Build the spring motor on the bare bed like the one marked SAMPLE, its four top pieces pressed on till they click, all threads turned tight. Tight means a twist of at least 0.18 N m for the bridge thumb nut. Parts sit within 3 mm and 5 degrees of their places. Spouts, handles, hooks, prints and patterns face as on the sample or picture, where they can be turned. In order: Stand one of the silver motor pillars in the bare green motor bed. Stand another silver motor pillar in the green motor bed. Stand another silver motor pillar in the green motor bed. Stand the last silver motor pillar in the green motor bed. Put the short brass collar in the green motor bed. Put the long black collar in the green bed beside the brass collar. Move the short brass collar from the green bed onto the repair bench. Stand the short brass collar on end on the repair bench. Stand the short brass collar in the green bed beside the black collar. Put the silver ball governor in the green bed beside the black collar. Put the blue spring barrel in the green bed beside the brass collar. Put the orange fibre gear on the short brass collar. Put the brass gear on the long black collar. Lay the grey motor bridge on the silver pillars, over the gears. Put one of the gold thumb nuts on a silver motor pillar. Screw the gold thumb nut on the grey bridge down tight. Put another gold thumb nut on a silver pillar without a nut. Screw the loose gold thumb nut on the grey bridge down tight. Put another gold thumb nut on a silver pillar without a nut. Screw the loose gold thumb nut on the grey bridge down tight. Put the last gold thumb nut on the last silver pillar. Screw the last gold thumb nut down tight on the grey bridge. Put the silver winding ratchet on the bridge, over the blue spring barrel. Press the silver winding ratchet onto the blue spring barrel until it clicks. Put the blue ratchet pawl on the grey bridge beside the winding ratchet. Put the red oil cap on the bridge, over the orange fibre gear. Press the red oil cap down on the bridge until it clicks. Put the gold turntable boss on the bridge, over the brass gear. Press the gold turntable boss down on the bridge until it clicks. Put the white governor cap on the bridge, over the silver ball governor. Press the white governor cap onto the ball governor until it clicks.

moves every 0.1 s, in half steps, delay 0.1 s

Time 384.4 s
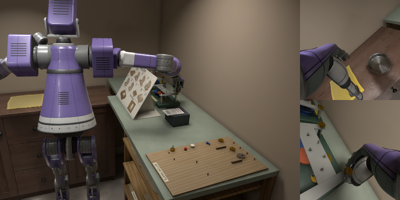C523 R554651651500600500557500582019t515530623i523565625m506565625r490541564e522579562 L333617663500600500518500402096t515512623i521394624m504394625r487393622e292604590

Rr500500497
R500500500498524501500
R500500500498558501500r500501497e501506521
R501500502498588501500
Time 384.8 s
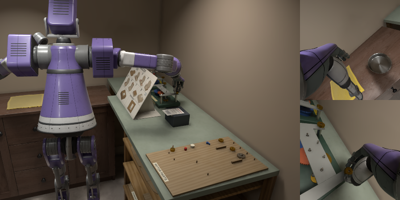C523 R554651651499600500561500579018t516531623i524564625m506565625r490541559e522579563 L333617663500600500518500402096t515512623i521394624m504394625r487393622e292604590

R501500502499606498500
R501500502499612498500r500501498
R503500501499614498500
R503500501500616500500
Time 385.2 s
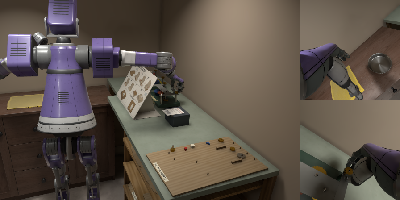C523 R554651652500600500595500532018t516531623i524564625m506565625r490542557e522578575 L333617663500600500518500402096t515512623i521394624m504394625r487393622e292604590

R502502499500618500500
R502502499498610501500e454494617
R502500499497598499500r500501500
R500500500499570498500t500507498i500498499m500497499
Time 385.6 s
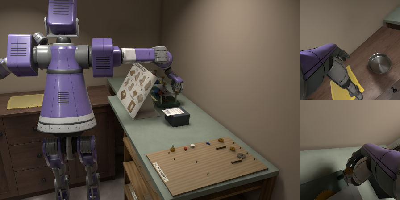C523 R554651652500600501588500453018t515530624i524563624m506564625r490542556e515576597 L333617663500600500518500402096t515512623i521394624m504394625r487393622e292604590

R499502498500534500500t501500500i500501500m500501500r500499500
R501500497501490502500t500499500i500501500r500499500
R501500497500448500500t500498500i500502500m500502500
R501500497500414500500m500501500
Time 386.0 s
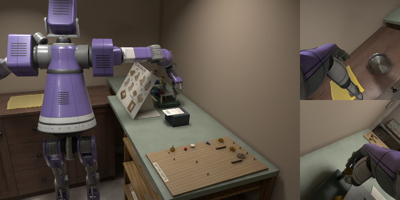C523 R554651652500600500563500422020t515529624i524564624m506565625r490543556e510577606 L333617663500600500518500402096t515512623i521394624m504394625r487393622e292604590

R499500498500394500500
R500500500501386502500i500499500
R498500501501384502500t500502500
R500498500500382500500e522518386
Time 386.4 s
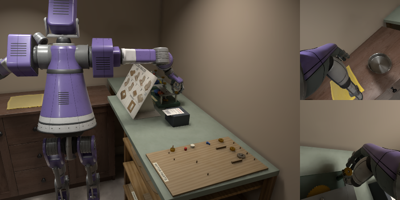C523 R554651652500600499598500482024t515527624i524566624m506566625r490542556e519576586 L333617663500600500518500402096t515512623i521394624m504394625r487393622e292604590

R499498498502382499500
R500498500503388501500e505516412
R500496500503398501500t499500500i500502501r500499502
R500498500503426501500t499500500r500498510
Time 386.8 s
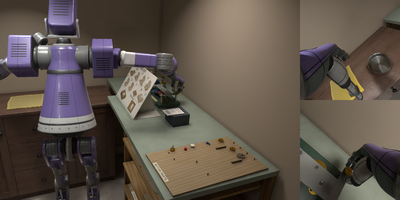C523 R554651651500600499582501558023t516528624i524566625m506566625r490542556e522579567 L333617663500600500518500402096t515512623i521394624m504394625r487393622e292605590

R500500500502462499500t500507499i499498500m500497499r500498509
R499498503503508501500t501513496i499494498m500494498r500500503
R499500503500550500500t502516496i499492498m500492498r500500497
R499500503500584500500t501509498i499495499m500496499r500500497e501504537
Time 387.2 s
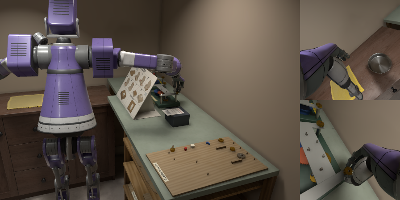C523 R554651651500600499561501579019t515531624i524566625m506565624r490540564e522579563 L333617663500600500518500402096t515512623i521394624m504394625r487393622e292604590

R499498503502604499500t502511497i499494499m500496499r500500497
R500498504502612499500t502513496m500495498r500501497
R500500504499616498500t503515495i499493498m500494498
R500500504499616498500i499494498r500501497
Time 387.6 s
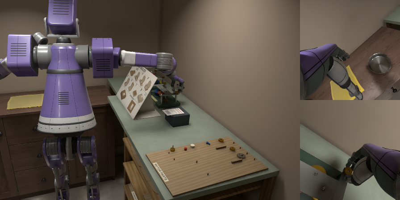C523 R554651651499600500597501524018t514531624i523565625m506564624r490541560e522579574 L333617663500600500518500402096t515512623i521394624m504394625r487393622e292604590

R502500503499618498500
R502500503497612499500r500501498
R501500502498598501500e450500606
R501500502500574500500t502508498i500498499m500498499
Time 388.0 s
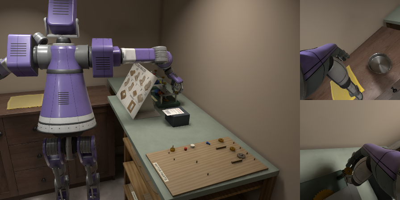C523 R554651652500600500585500448018t513530624i523564625m506563624r490542557e515576597 L333617663500600500518500402096t515512623i521394624m504394625r487393622e292604590

R501498502499540498500t500499500i500499500m500499500r500499501
R503500501499498498500i500501500m500501500
R502500499500452500500t500498500i500501500m500501500
R502500499501418502500i500502500
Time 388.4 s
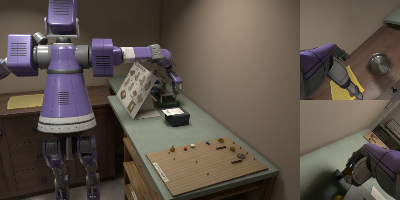C523 R554651652500600499565499424021t513529624i524565625m507564625r490541557e510577606 L333617663500600500518500402096t515512623i521394624m504394625r487393622e292604590

R499500498501396502500i500501500
R500500500500388500500
R499500498500384500500i500499500
R501500497500384500500t501500500
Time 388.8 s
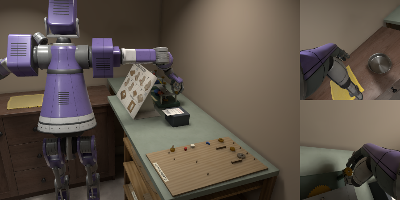C523 R554651652500600499598500481023t513527624i524567625m507565625r490541557e519576587 L333617663500600500518500402096t515512623i521394624m504394625r487393622e292604590

R501500497501384502500
R502500499501390502500
R500500500501402502500
R502500499503426501500t501500500m500501500r500499509
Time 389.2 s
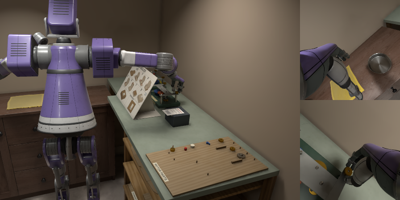C523 R554651651500600499582501558023t514527624i524566625m507565625r490541557e522578567 L333617663500600500518500402096t515512623i521394624m504394625r487393622e292604590

R503498501503462501500t501505500i500498500m500498500r500499508
R500500500500506500500t502511498i499495499m499495499r500500504
R498500501500548500500t502515496i499493498m499492497r500500497e500504516
R498500501500580500500i499493498r500500497
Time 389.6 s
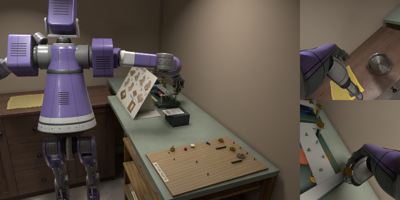C523 R554651651500600500561500579020t515530624i524566625m506564625r490540564e522578563 L333617663500600500518500402096t515512623i521394624m504394625r487393622e292604590

R501500502500602500500t502514496i499491498m500492497r500500497
R499500503500612500500m500493498r500500497
R501500502499616498500
R501500502499618498500t503514496r500501497
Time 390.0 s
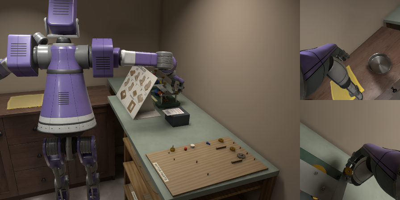C523 R554651651499600500596501527018t514531624i524565625m506563624r490540560e522577574 L333617663500600500518500402096t515512623i521394624m504394625r487393622e292604590

R501500502499616498500
R501500502499612498500t504513496i499494498m500495498e456494616
R501500502499602498500t504512497i499495499r500501499
R501498502499578498500t502507498i499497499m500497499
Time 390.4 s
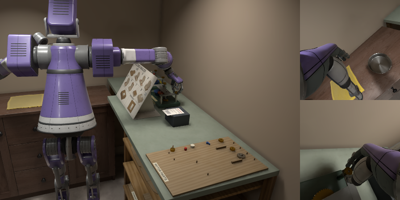C523 R554651652500600500586501449017t513530624i524564625m506563624r490541557e516577596 L333617663500600500518500402096t515512623i521394624m504394625r487393622e292604590

R500500500498544501500t501501500i500499500m500499500r500500501
R500500500498502501500t501499500i500501500m500501500r500499501
R502500499500458500500t501498500i500502500
R502500499500422500500t501498500i500503500m500502500
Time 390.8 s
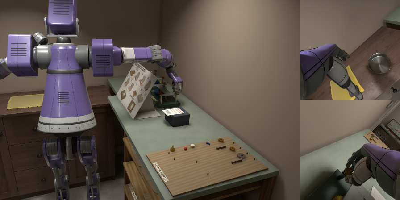C523 R554651652500600500563500423019t511529624i524564625m506564625r490542557e510578606 L333617663500600500518500402096t515512623i521394624m504394625r487393622e292604590

R499500498500400500500
R499500498500388500500t501499500i500501500m500501500
R499500498501384502500
R501500497501386502500e523512388
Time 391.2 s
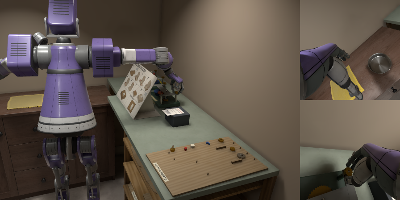C523 R554651652500600499598500479024t513527624i524567625m506566625r490541558e519576587 L333617663500600500518500402096t515512623i521394624m504394625r487393622e292604590

R501500497501384502500m500501500r500500502
R502500499502388499500t501500500r500499504e507514416
R502498499503400501500m500501500
R502500499503422501500t502501500i500499500r500500507
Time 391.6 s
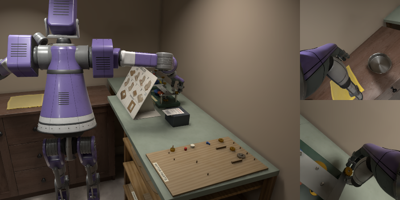C523 R554651651500600499583501556025t513527624i524567625m506567625r490541560e522579567 L333617663500600500518500402096t515512623i521394624m504394625r487393622e292605590

R504502500500458500500t502504500i500498500m500498500r500500504
R503500501500484500500t502510498i499495499m500495499r500501501
Rt502515496i499493498m500492497r500500497
Rt501515496i499493498
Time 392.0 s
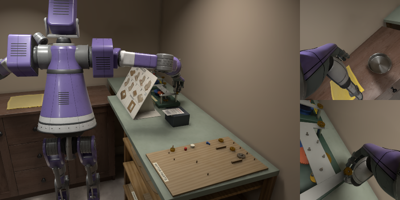C523 R554651651500600499557500582021t515529624i524566625m506565625r490540565e522578563 L333617663500600500518500402096t515512623i521394624m504394625r487393622e292604590

Ri499492498m500493498r500500497
Rm500494498r500500497
R500500500501516502500t501514496
R500500500501548502500t501509498i499494499m500497499r500501497
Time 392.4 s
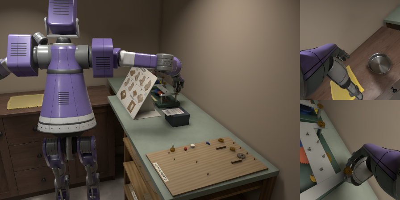C523 R554651651500600500557500582018t515531624i524565625m506563624r490541561e522578563 L333617663500600500518500402096t515512623i521394624m504394625r487393622e292604590

R498500501500578500500
R499500503499600498500m500496499r500501497
R499500503500610500500t504511497m500495498r500501498
R499500503500616500500t506512497m500494498
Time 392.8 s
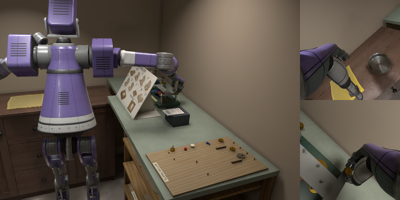C523 R554651651499600500588501547018t512531624i524564625m506564625r490542558e522578569 L333617663500600500518500402096t515512623i521394624m504394625r487393622e292604590

R499500503500618500500r500501499
R499500503497618499500t509511497m499495498
R500500504497610499500t510509498i499497499m499496499e456490616
R500500504500602500500t511507499m500499500
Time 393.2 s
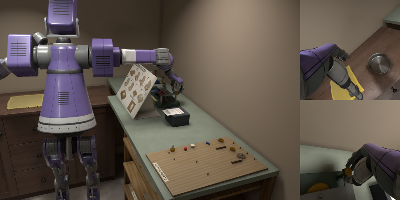C523 R554651651500600501598501478018t509531624i524564625m507563625r490543556e518577589 L333617663500600500518500402096t515512623i521394624m504394625r487393622e292604590

R501496506500582500500t504504499i500498499
R501500502498548501500t499501500i500499500m500498499
R501500502498508501500t497500500i500501501m500498499
R500500500500466500500t496499499i500502500m500499498
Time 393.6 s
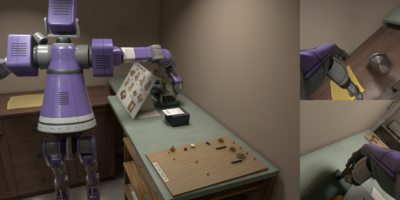C523 R554651652500600500564500423020t514529624i524564625m506565626r490543556e510577606 L333617663500600500518500402096t515512623i521394624m504394625r487393622e292604590

R499500498500436500500t498499499i500503500m500500499
R499500498500416500500t499498499i500503499m500501499
R499500498500404500500t500497500i500503500m500503500
R499500498503398501500m500502500
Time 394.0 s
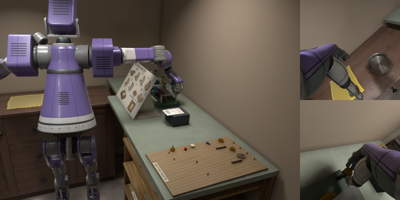C523 R554651652500600500587500451023t510528623i524567625m506565624r490543556e516576596 L333617663500600500518500402096t515512623i521394624m504394625r487393622e292604590

R499500498503402501500r500500501
R501500497500412500500t502499500i500501500m500501500r500498505
R502500499500432500500t504499501m500502501r500499505e509510438
R500500500502464499500r500499505
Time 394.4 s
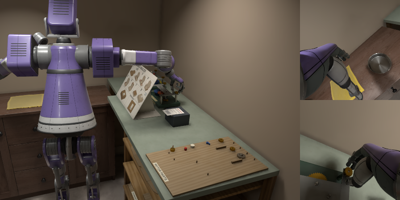C523 R554651652500600500598500517028t510525624i524569625m506568624r490542557e522577576 L333617663500600500518500402096t515512623i521394624m504394625r487393622e292604590

R500500500t503499501r500499505
Rr500499505
hold
hold
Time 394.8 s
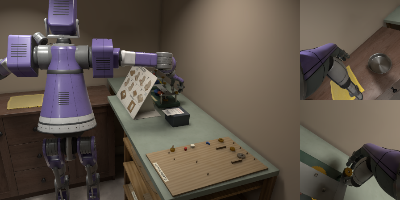C523 R554651652501600501594499533030t514524625i524570625m506569625r490541563e522578572 L333617663500600500518500402096t515512623i521394624m504394625r487393622e292605590

R500502500498500501500
R500504500t500504500i500498500m500497500
Rt500506500i500496500m500495500
Rt500506500i500496500m500495500
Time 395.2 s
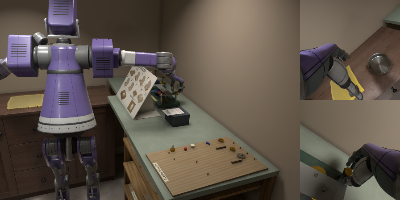C523 R554651652500600500594500533029t515524625i524569625m506569625r490540566e522578572 L333617663500600500518500402096t515512623i521394624m504394625r487393622e292605590

Rt500506500i500495500m500495500
Rt501500500i500495500m500495500
Rt500502500i499500500m500499500
Rt501513496i499495498m500495497r500500499
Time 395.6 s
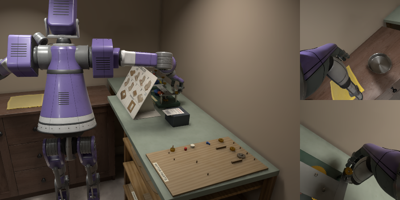C523 R554651652500600500594500533021t515528625i524565626m506564626r490540566e522578572 L333617663500600500518500402096t515512623i521394624m504394625r487393622e292605590

Rt502526491i498490497m499490495r500500497
R499500498500504500500t504533486i498485495m499485493
R500500500500516500500t504531487r500500497
R500500500500532500500i498484495r500500497
R501498502500544500500i498485495
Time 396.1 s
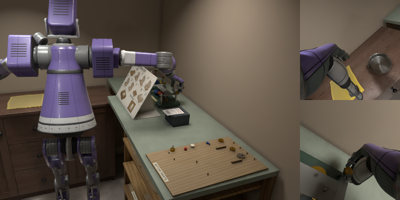C523 R554652652500600500596500529017t514532624i523564625m506563625r490540563e522578573 L333617663500600500518500402096t515512623i521394624m504394625r487393622e292605590

R502500499500552500500t507530488r500500497
R500500500500556500500
R502500499498556501500t511530487m499484493r500501497
R500500500498556501500e484490559
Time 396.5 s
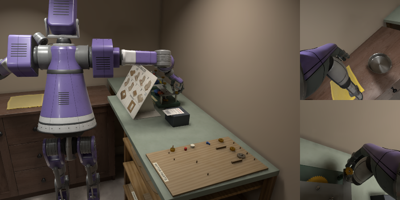C523 R554652652500600501600500495016t509532624i524562625m506564625r490541559e521577582 L333617663500600500518500402096t515512623i521394624m504394625r487393622e292605590

R499500498500554500500
R499498498500550500500t513530488r500501498
R499500498498542501500
R499500498498526501500t515530487r500501499
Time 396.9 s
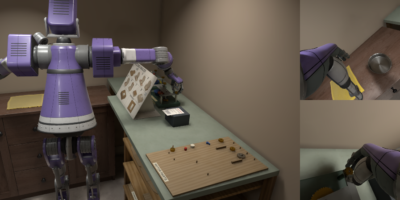C523 R554652652500600500591500459016t508532624i524562625m506564625r490542557e517576593 L333617663500600500518500402096t515512623i521394624m504394625r487393622e292604590

hold
Rt516530487i497486495
hold
R501498502500504500500
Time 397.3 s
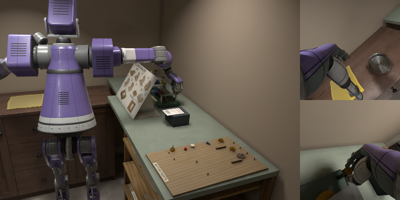C523 R554652652500600500586500449014t509533623i525563625m506562625r490543556e516576596 L333617663500600500518500402096t515512623i521394624m504394625r487393622e292604590

R501498502500514500500t517530487i496485494
R502498503500524500500
R502498503500530500500
R502498503502528499500t519531486
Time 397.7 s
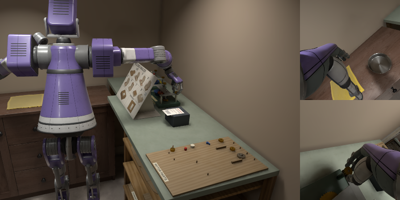C523 R554652652500600500581500441015t509532624i525563625m506562625r490543556e515576598 L333617663500600500518500402096t515512623i521394624m504394625r487393622e292604590

R503498501500520500500
Rt511530487
hold
hold
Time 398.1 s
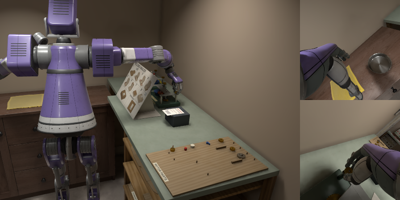C523 R554651652499600500574500433016t517532624i525562625m506563625r490543556e512577603 L333617663500600500518500402096t515512623i521394624m504394625r487393622e292604590

R501498497502496499500t505516495i497493498m500492497
R501498497502490499500t500501500i500500501m500499500
R501498497500482500500t500499500i500501500m500501500
R499498498500478500500t500499500i500502500m500502500
R500500500500484500500t501499499i500502499m500503499
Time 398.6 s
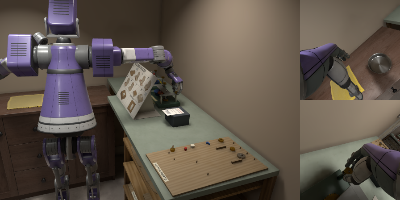C523 R554651652500600500577500437018t516530625i525563625m505564626r490543556e514577600 L333617663500600500518500402096t515512623i521394624m504394625r487393622e292604590

R500500500t500499500i500503500m500503500
Rt500497499i500503500m500503500
Ri500502500m500501500
R499496498t500496500i500501500m500502500r500499502
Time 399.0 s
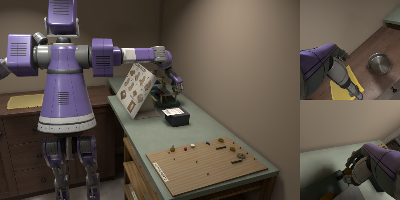C523 R554651652500600500583500444024t517527624i525567625m505567625r490543556e515576598 L333617663500600500518500402096t515512623i521394624m504394625r487393622e292604590

R504478491500498500500t499497500i499502500r500499505
R512464474m501502500r500498506
R527474434500494500500r500498506
R542496397500490500500t499500500r500499505
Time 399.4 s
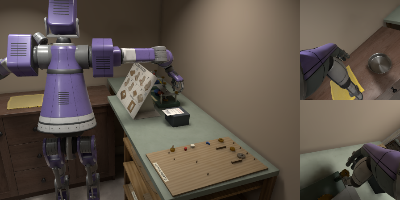C523 R555647650500600500583500445030t516524624i525569625m506569625r490541560e517576594 L333617663500600500518500402096t515512623i521394624m504394625r487393622e292604590

R552512374500486500500e528524366 Le500500500
R555516368500486500500r500500502
R552520367500486500500i499501500
R555518368500488500500r500500501
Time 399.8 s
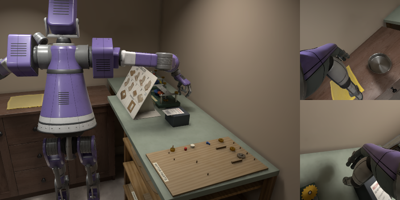C523 R565648626500600500588500452031t515523624i524569625m506570625r490540565e522580569 L333617663500600500518500402096t515512623i521394624m504394625r487393622e292604590

R553516369500488500500e485514387
R553516369500486500500e478512396
R554518366500486500500e472506400
R554518371500486500500e471498415
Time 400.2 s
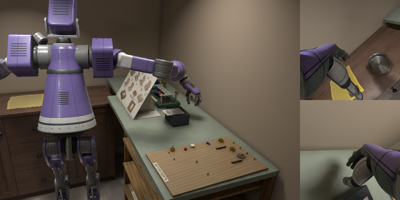C523 R576652599500600500592500460031t515523624i523570625m506570625r490540566e520582544 L333618663500600500518500402096t515512623i521394624m504394625r487393622e292605590

R553516372499488498500e471498426
R554518366499488498500e469500434
R554518366499486498500e471504445
R553518369500486500500
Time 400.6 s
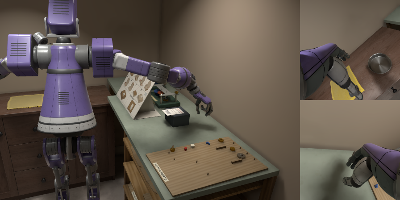C523 R587655573500600500595500469031t515523624i523570625m506570625r490540566e514582528 L333617663500600500518500402096t515512623i521394624m504394625r487393622e292604590

R555516368500486500500
R553516376500488500500
R545514393501490497500
R536512410501492497500
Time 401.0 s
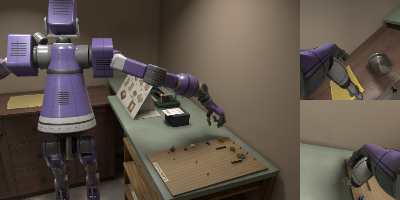C523 R598659546499600500598501479031t515523624i523570625m506570625r490540566e510584522 L333617663500600500518500402096t515512623i521394624m504394625r487393622e292604590

R523508441499494498500
R513504468
hold
R502500499500498500500
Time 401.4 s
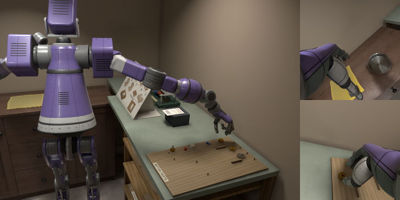C523 R603661533500600500598500483031t515523624i523570625m506570625r490540566e510588523 L333617663500600500518500402096t515512623i521394624m504394625r487393622e292604590

hold
hold
R500516500
R498530501
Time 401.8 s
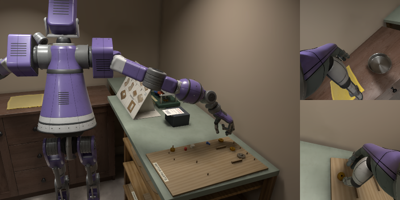C523 R603661532500600500599500484031t515523624i523570625m506570625r490540566e510588523 L333617663500600500518500402096t515512623i521394624m504394625r487393622e292604590

R499542503
R501542502
R500540500
R500532500
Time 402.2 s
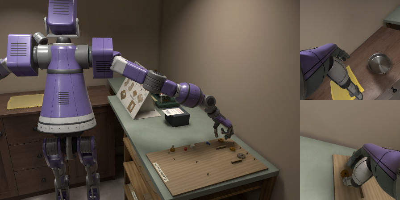C523 R603668533500600500599500484031t515523624i523570625m506570625r490540566e510593526 L333617663500600500518500402096t515512623i521394624m504394625r487393622e292604590

R500518500
R501506502
hold
Rt500502500i500499500m500497500
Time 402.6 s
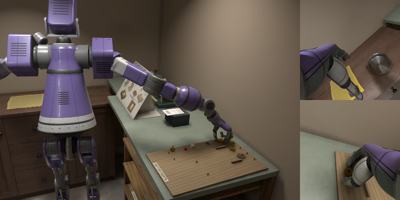C523 R603672533500600500599500484031t515523624i523570625m506570625r490540566e510596528 L333617663500600500518500402096t515512623i521394624m504394625r487393622e292604590

R499500498t500504500i500496500m500495500
Rt500504500m500495500
Rt500504500i500496500m500495500
Rt500503500i500496500m500495500
